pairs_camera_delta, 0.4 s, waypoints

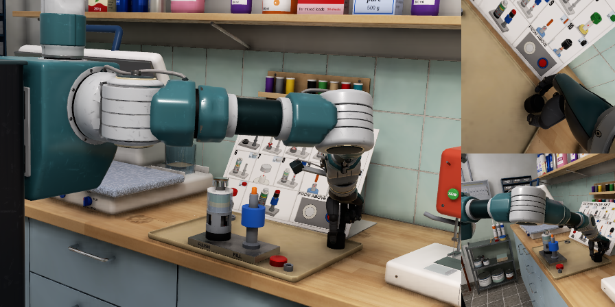R 247 189 1487, -4 98 18, 31 -16 94, 53, tips 15 13 124, 23 81 125, 6 81 125, -10 40 66, -22 39 59. Base. Camera 469, 4 -98 -17

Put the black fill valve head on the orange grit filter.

position x=+0 y=+0 z=+1 grip=-13 thumb thumb_x=+0 thumb_y=+6 thumb_z=+0 index index_x=+0 index_y=-8 index_z=+0 middle middle_x=+0 middle_y=-8 middle_z=+0 ring ring_x=+0 ring_y=+0 ring_z=-1 little little_x=+0 little_y=+0 little_z=+0 | base forward=+0 left=+0 turn_left=+0.0
